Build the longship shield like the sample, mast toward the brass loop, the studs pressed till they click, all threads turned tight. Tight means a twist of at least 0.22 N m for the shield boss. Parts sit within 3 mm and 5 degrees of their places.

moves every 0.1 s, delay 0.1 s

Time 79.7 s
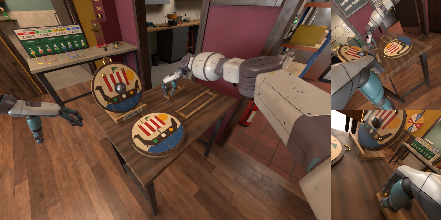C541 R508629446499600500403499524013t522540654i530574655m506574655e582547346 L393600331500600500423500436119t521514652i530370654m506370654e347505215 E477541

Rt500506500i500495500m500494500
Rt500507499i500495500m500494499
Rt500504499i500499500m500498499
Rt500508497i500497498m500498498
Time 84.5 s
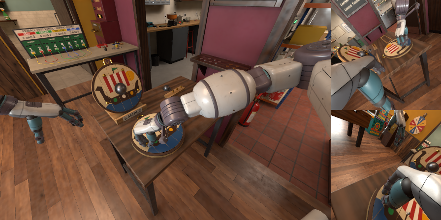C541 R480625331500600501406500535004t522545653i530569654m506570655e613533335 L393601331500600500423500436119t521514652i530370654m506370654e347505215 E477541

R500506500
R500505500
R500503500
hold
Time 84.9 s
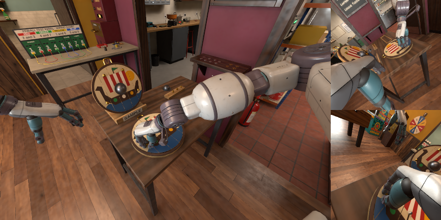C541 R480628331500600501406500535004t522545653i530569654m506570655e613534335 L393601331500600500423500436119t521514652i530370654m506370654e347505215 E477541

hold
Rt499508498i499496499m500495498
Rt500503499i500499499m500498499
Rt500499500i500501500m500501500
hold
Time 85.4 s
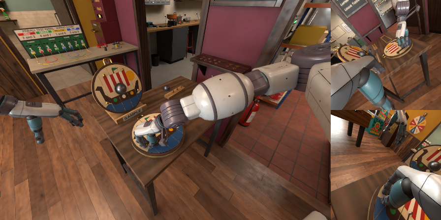C541 R480628331500600501406500535005t522545653i530570654m506571655e613534335 L393601331500600500423500436119t521514652i530370654m506370654e347506215 E477541

Rt500499500i500501500m500501500
Rt500498500i500501500
Rt500496500i500503500m500503500
Rt500495500i500504500m501503499
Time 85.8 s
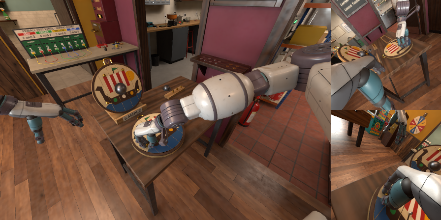C541 R480628331500600501406500535008t522543653i530572654m506573655e613534335 L393601331500600500423500436119t521514652i530370654m506370654e347506215 E477541

Rm501503499
Rt500497500i500501500
Ri500499500
R500499500
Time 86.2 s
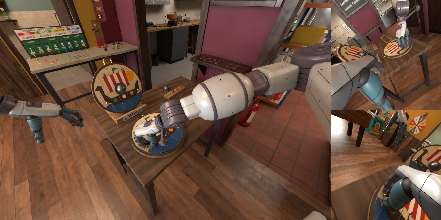C541 R480628331500600501406500535016t522539653i530575654m507576654e613534335 L393601331500600500423500436119t521514652i530370654m506370654e347506215 E477541

R500497500m500499500
R500494500t500501500m499500500e501494500
R500491500i500501500e500491500
R499488500
R498486502499501500500
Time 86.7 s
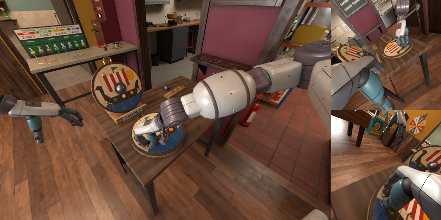C541 R481625331500600501406500535015t522539653i530574654m506576654e613531335 L393600331500600500423500436119t521514652i530370654m506370654e347505215 E477541

R499491502i499501500
R500497501
hold
Rt499500500
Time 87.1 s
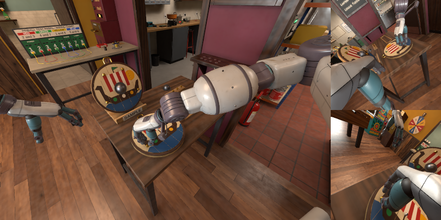C541 R480621331500600500406500535015t522540653i529575654m506576654e613529335 L393599331500600500423500436119t521514652i530370654m506370654e347505214 E477541

Rt499501500m500499500
Rt499505500i500497500m500496500
hold
Rt500505500m500495500
Rt500504500i500497500m500495500
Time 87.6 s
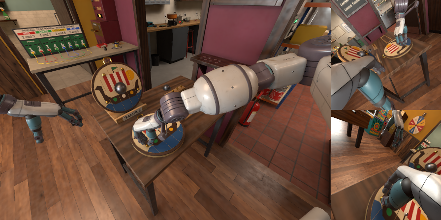C541 R480621331500600500406500535008t521544653i529573654m506572654e613529335 L393599331500600500423500436119t521514652i530370654m506370654e347505215 E477541

Rt500504500i500497500m500495500
Rt500504500i500497500m500495500
Rt500504500i500496500m500496500
R500501500t500504500
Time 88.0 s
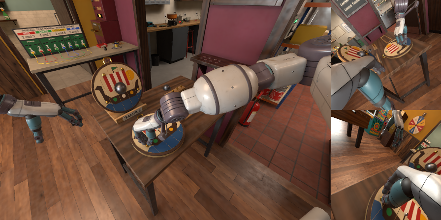C541 R480621331500600500406500535000t521549653i529569654m506566654e613529335 L393599331500600500423500436119t521514652i530370654m506370654e347505215 E477541

R501505499i500496500
R501510499500499500500t500500499i500499500
R502512500t501513495i500492497m501495498
R501511500t504531486i499481491m501490495
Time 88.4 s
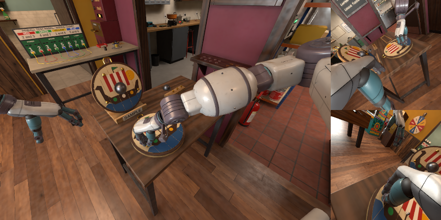C541 R481624331500600500406500535000t521551653i529566654m506564654e613531335 L393599331500600500423500436119t521514652i530370654m506370654e347505215 E477541

R502510499t505537482i499476489m501488494
R502512499t504530486i500480491m501491496
R502515500t505530486i501478490m501492496
R501517500t505529486
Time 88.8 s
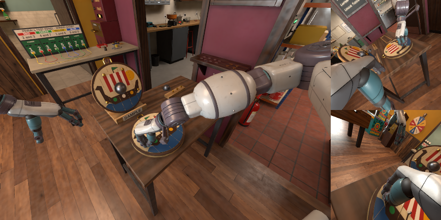C541 R481626332499600501406499534000t522556651i533565654m507561653e613533335 L393599331500600501423500436119t521514652i530370654m506370654e347505215 E477541

R501520499t504530485e497508502
R501522500i499476489m500491496e497509502
R501517500t505531484i500475488e497505502
R501510500t506532484m501491496
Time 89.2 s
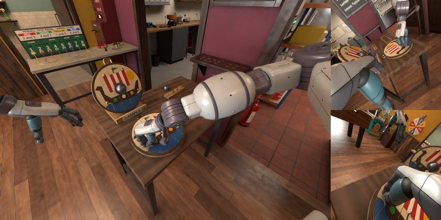C541 R480627332499600501406499534000t520556651i529567654m506560652e613534336 L393600332500600501423501436119t521514652i530370654m506370654e347506216 E477541

R500502501t506532483i498476488
R500495502m502491494
R499488500t506533483i496476488m501490494
R500484500t506534482i497475487
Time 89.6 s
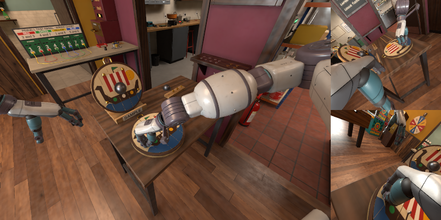C541 R481624331500600500406500535000t521557651i531566654m507561653e614531334 L393600331500600500423500436119t521514652i530370654m506370654e347505214 E477541

R500489499t506534481i497474487m500490494
R500496500t506535480i497474486
Rt506536479i497473486m500489493
Ri498472485
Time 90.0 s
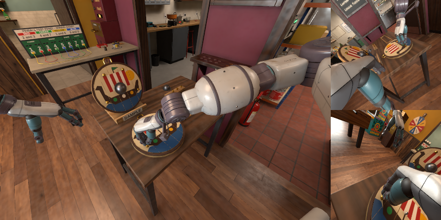C541 R481621331500600500406500535000t521558651i530567654m507561653e614530334 L393599331500600501423500436119t521514652i530370654m506370654e347505215 E477541

R501500502
R504500513500501500500t504524487i498480490m498493495e504495498
R508500527500503500500t500500497i499498497m497506499e507495496
R512500542500504500500t499482501i501510500m497515501e510495494
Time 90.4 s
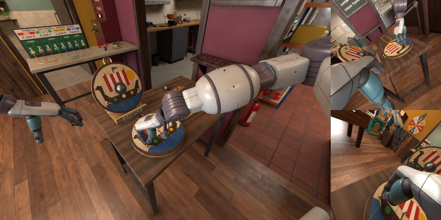C541 R483621336500600500407500536000t520557651i526569654m507561652e616529334 L393600331500600501423500436119t521514652i530370654m506370654e347505215 E477541

R515500550500505500500t501480502i504511501m498517503e510493494
R516499555500505500500i502510502m498514503
R517501554500505500500
R515497556501505500500i501501500m500502500
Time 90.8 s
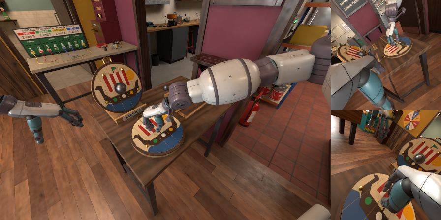C541 R489621357500600499409500542021t521538652i530579655m505579655e619526331 L393600331500600501423500436119t521514652i530370654m506370654e347505214 E477541

R516500555501506500500t500500501e499496500
R516500555501506500500i500499500
R516500555501505500500m500499500
R516500555500505500500
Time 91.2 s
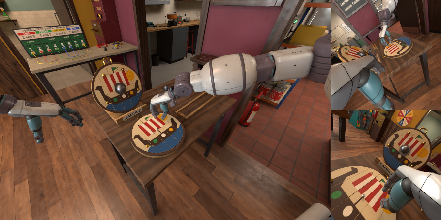C541 R494621378500600500413500549021t521537653i530579655m505579655e619526331 L393600331500600501423500436119t521514652i530370654m506370654e347505215 E477541

R516499555501505500500t500501500i499499500m501499500e492500505
R516499555501505500500e491499505
R516499555501505500500
R516499555501506500500
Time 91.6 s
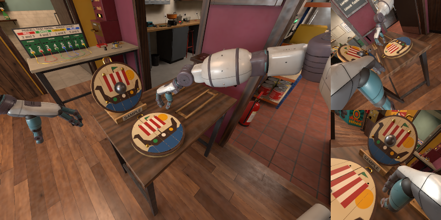C541 R501620403499600500417500555020t521538653i529578655m506578655e615526334 L393599331500600501423500436119t521514652i530370654m506370654e347505215 E477541

R517502554501506499500
R517500555501506499500e484509509
R515499555501505500500e481509510
R516500555501505500500e478510511
